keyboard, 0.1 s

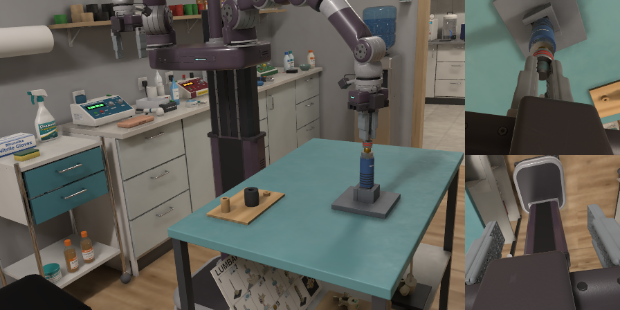R -341 92 1474, 0 100 0, -84 0 54, 94. L 342 330 1150, 0 100 1, -94 0 -35, 14. Base. Camera 537, -2 30 95, 100 7 0

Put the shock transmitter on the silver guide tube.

L> f3 w1 x14
